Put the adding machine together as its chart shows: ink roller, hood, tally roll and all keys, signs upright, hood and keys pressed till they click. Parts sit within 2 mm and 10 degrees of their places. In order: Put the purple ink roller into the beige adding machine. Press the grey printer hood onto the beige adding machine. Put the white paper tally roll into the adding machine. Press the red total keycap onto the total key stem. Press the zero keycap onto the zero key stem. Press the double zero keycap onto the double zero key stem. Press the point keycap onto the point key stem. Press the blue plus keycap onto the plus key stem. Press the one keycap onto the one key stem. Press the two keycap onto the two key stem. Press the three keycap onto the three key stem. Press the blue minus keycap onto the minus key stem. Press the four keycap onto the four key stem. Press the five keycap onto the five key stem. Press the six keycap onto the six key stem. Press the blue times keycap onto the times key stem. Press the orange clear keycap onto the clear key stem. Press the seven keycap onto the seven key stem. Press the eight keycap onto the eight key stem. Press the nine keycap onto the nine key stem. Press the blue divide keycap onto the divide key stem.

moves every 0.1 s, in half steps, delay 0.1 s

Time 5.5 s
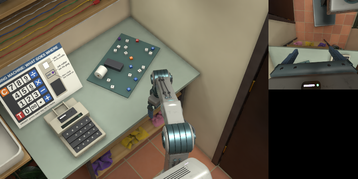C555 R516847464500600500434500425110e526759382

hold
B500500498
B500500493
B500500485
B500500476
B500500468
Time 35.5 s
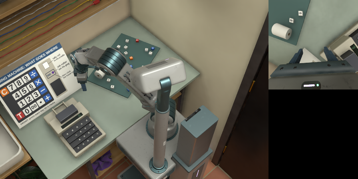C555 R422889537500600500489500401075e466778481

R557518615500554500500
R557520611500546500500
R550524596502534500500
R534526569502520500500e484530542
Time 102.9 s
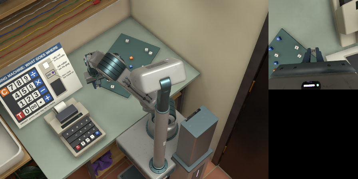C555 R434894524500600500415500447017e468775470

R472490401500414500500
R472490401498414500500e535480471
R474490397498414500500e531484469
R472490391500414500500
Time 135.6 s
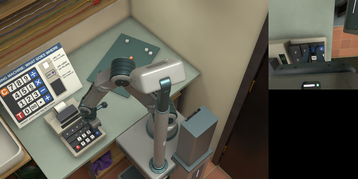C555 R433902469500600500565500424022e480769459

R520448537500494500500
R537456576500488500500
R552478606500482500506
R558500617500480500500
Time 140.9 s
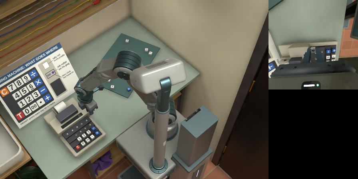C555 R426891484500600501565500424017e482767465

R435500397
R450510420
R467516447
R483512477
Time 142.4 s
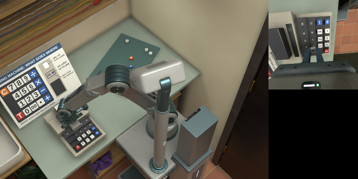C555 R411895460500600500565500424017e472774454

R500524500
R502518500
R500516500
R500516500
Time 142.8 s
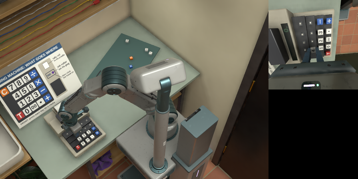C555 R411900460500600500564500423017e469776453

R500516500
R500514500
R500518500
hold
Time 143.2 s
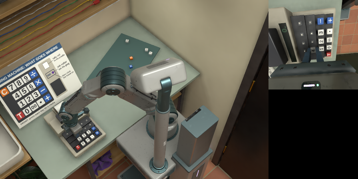C555 R411901460500600500564500423017e468776454

hold
R500508500
R500500500
R500498500
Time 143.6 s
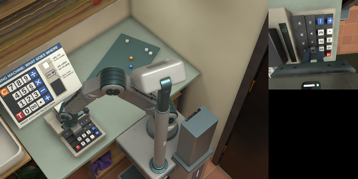C555 R411901460500600500564500423017e468776454

hold
hold
R500498500500500500510
R500498500500500500506
hold
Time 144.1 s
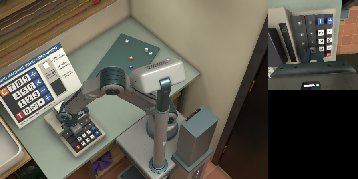C555 R411901460500600500564499423023e468776454

hold
R503484505500502500500
R508458511500504500500
R523446534500512500500
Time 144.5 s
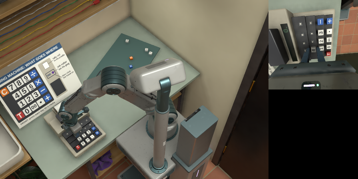C555 R411898460500600500564499423023e469775454

R545452571500522500500e553468522
R561470600500532500505
R569492611500540500500
R572508614500546500500
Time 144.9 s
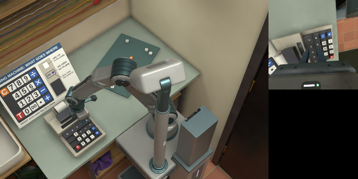C555 R423890479500600499545500411028e481768461

R572512614500550500500
R572512614502552500500
R572512614502556498500e500500533
R572512614500558498500e492504534
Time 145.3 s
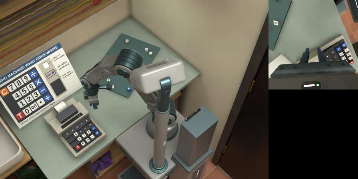C555 R438893504500600500507500400028e483767469

R572512614500560500500e489508539
R572512614502562500500e486510544
R572510614502564500500e481514549
R572510614500564500500e476520554
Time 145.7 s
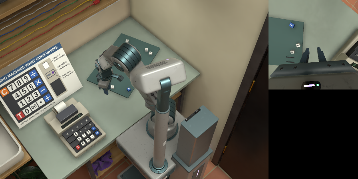C555 R453895529500600500462500408028e481769479

R572512614500564500500e475526560
R572512614500564498500
R572512614502562498500
R572512614502560500500
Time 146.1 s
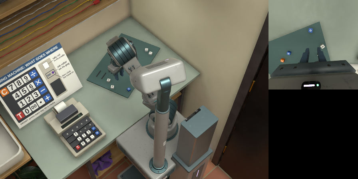C555 R467897550500600499427499431028e476774489

R572510614500560500500
R572510614500558500500e488550582
R572512614502554500500e492554583
R571512612502550500500e501558586
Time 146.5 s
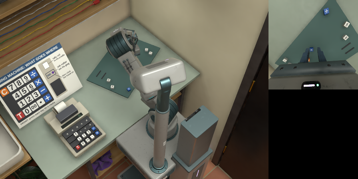C555 R483900578500600499404500473028e473786511

R573512614502546500500e509562588
R571514612502542500500e517566586
R568516609500536502500e527568584
R556522589500526502500
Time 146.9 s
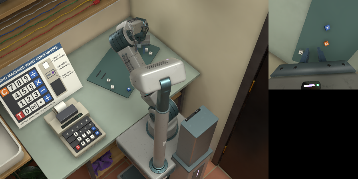C555 R497903599500600499400500502028e475796525

R538528560502516500500
R518524531
R507512513502502500500
hold
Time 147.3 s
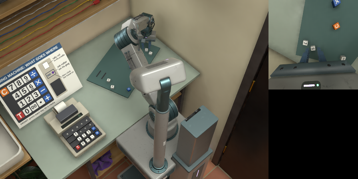C555 R504908611500600500401500513028e480808537

hold
hold
hold
hold
R498510500
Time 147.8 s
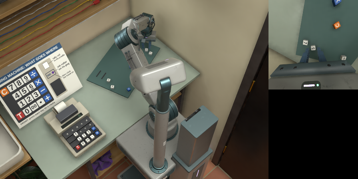C555 R504908611500600500401500513028e480808537

R498522500
R500526500
R500520500
R500510502
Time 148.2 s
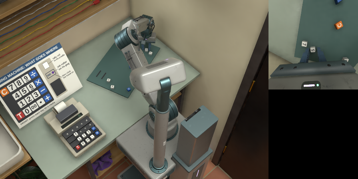C555 R504912611500600500401500512028e480810539

R500504502
R500502500
R500502498500500500481
hold
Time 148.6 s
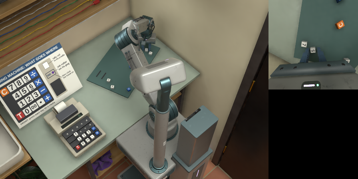C555 R504913611500600500401500512020e480810539

hold
hold
R500498500
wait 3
R494480489
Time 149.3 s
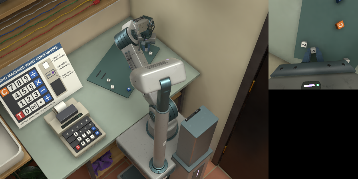C555 R504913611500600500401500512017e480810539

R482460471500498500500
R463458438500490500500
R446474411500480500500e466438429
R437486396500466500500e466438421
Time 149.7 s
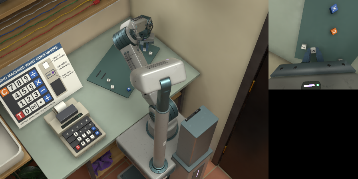C555 R498906602500600500400500507017e475799528

R434494391498456498500
R433496389498446498500
R434496391498440500500
R434492391500434500500
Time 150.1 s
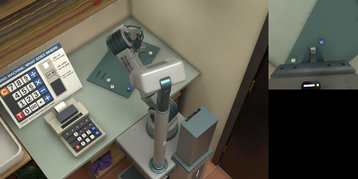C555 R484905578500600500404500473017e472786511

R436490390500430500500
R436486390500426500500e514454424
R436484390498424500500
R434482391498424498500
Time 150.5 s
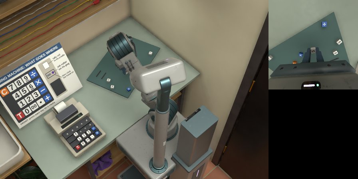C555 R471902555500600501431500428017e476776495

R434480393500424498500
R436480392500422500500
R436480392498424500500
R436480392498426500500
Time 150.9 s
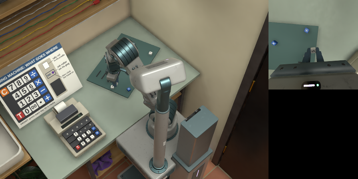C555 R457898531500600500482501402017e482769482

R434480393500428500500e520484447
R434482391500432500500e515488450
R434482391498438500500e510492459
R434484393498444500500e503496465
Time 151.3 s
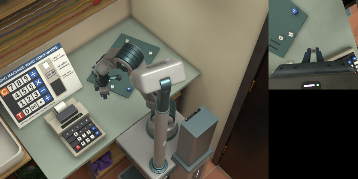C555 R443894508500600501534500406017e485766472

R434488393498452500500e495500464
R434490391500462500500
R434492391500474500500
R434496395498488500500
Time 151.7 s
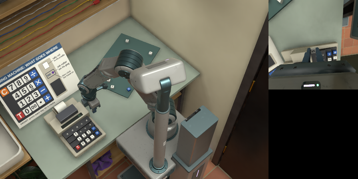C555 R429891485500600501562500422017e483767463

R440500404
R455508425
R470514453
R486510478
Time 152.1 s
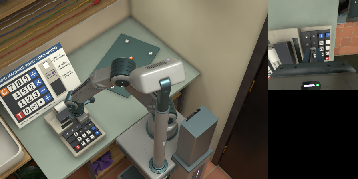C555 R418892466501600500565499424017e477770457

R497504495
hold
hold
hold
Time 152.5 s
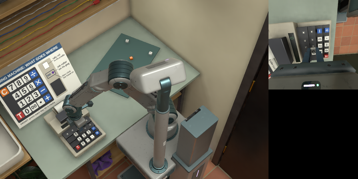C555 R417893464500600500565500424017e477771457

hold
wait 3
R500512500
R500524502
R500530502
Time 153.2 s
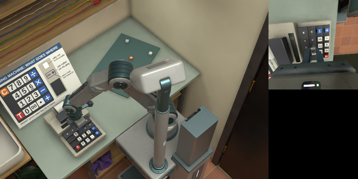C555 R417895465500600500565499424017e475772457

R502526500
R502520500
R500514500
R500514500
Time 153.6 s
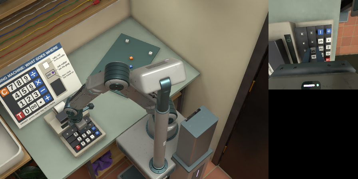C555 R417900465500600500565499424017e472773457

R500516500
R500514502
R502514502
hold
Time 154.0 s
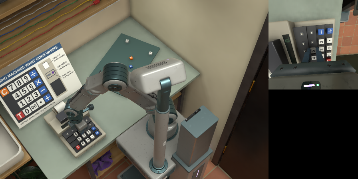C555 R417902464500600500565500424017e471774457

hold
R502506502
R502498502
R502496502
Re502498491
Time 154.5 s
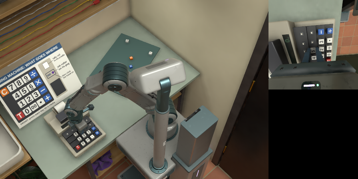C555 R417901464500600500565500424017e471774457

hold
hold
R500500500500500500500
hold
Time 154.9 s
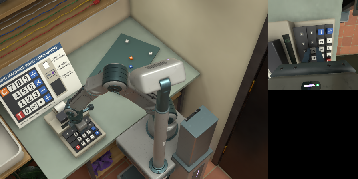C555 R417901464500600500565500424017e471774456

hold
hold
R500500502500500500510
R500500502500500500505
R502498500
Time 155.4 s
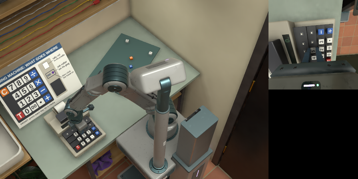C555 R416901465500600500565500424024e471774456

R505476505
R509452515500502500500
R523448546500512500500
R539462582500522500506
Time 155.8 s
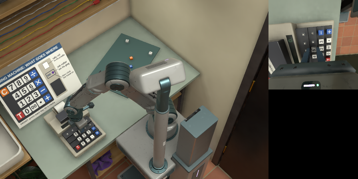C555 R418895467500600500564500423022e477770458

R550486606500530500500
R555508613500536500500
R557520613500540500500
R555522613500544498500e491506534
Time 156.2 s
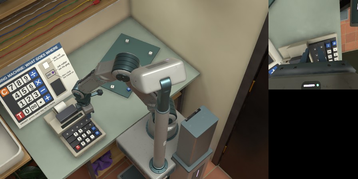C555 R427893486500600500547500412028e481768465

R555522615500546498500e485510538
R555524615502544500500e482512544
R558524617502542500500e482514553
R557522615500540500500e481518557
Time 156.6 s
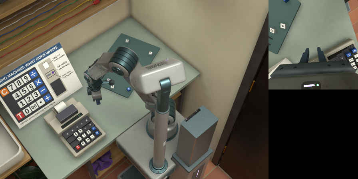C555 R439898511500600499516499401028e479770474

R555524612500536500500
R551528604502530500500
R538532580502518500500
R524532550500510500500
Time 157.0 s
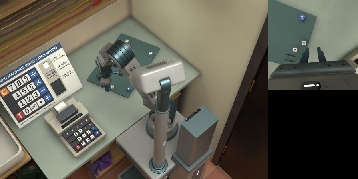C555 R451904537500600500487500401028e474776490

R511520524
R504508507
hold
hold
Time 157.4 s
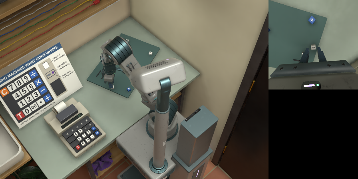C555 R453908542500600499485499401028e473778494

hold
R502512500
R502522500
R502524498
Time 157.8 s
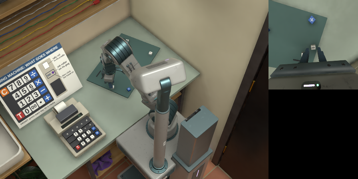C555 R454909542500600500485500401028e472779495

R502520498
R502512498
R500506500
hold
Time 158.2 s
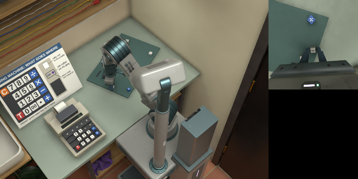C555 R454913541500600500485500401028e470780497

hold
R500500500500500500480
hold
hold
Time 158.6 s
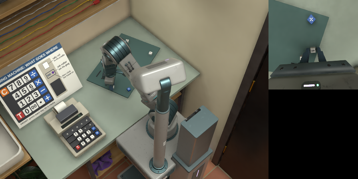C555 R454913541500600500485500401017e470780497

hold
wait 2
R496476489500504500500
R486456472500512500500
R472452440500538500500
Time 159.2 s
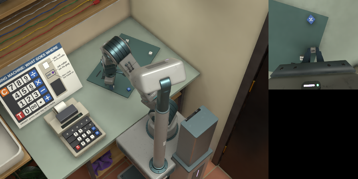C555 R453910540500600500482500402017e472777492

R459460414500564500500
R455472405500580498500e489486402
R458482410500586500500e486494407
R461486418498588500500
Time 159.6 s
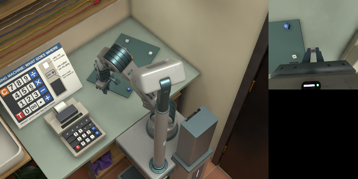C555 R446902525500600500445500416017e472774478

R464484421498586500500
R467478425500586500500
R467476427500588500500
R467472427498588500500e510504418
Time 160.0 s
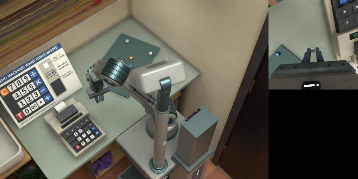C555 R438899508500600500406500466017e471774460

R469472427498588500500e512508414
R466474419500588500500
R463480414500586500500
R459488406500582500500
